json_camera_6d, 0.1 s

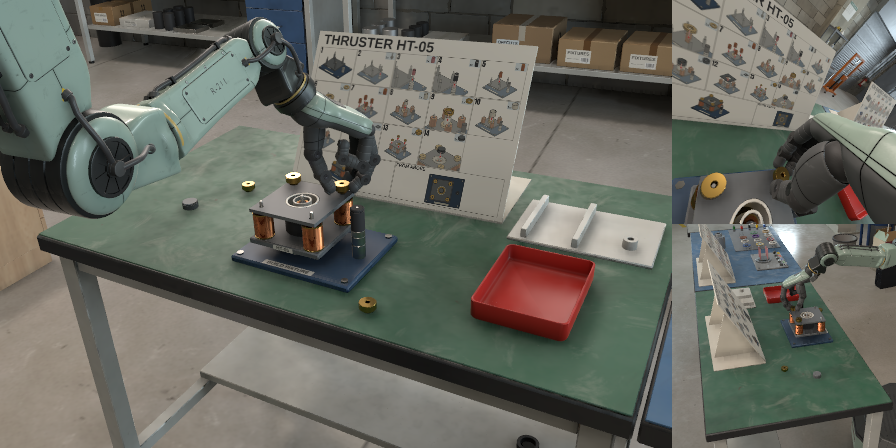R 7 -67 1083, 5 88 48, 92 -23 32, 16, tips 20 39 148, 31 73 149, 8 75 150, -13 52 67. Base. Camera 565, -5 -88 -47
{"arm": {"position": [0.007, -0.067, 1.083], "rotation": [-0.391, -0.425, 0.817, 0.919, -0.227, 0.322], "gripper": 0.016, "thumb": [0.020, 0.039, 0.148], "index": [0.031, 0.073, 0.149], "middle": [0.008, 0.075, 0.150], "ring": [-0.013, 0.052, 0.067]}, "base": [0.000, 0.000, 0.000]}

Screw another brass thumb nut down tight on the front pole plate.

{"arm": {"position": [0.007, -0.067, 1.083], "rotation": [-0.113, -0.465, 0.878, 0.992, -0.101, 0.074], "gripper": 0.001, "thumb": [0.021, 0.054, 0.144], "index": [0.030, 0.067, 0.147], "middle": [0.008, 0.064, 0.146], "ring": [-0.013, 0.052, 0.067]}, "base": [0.000, 0.000, 0.000]}
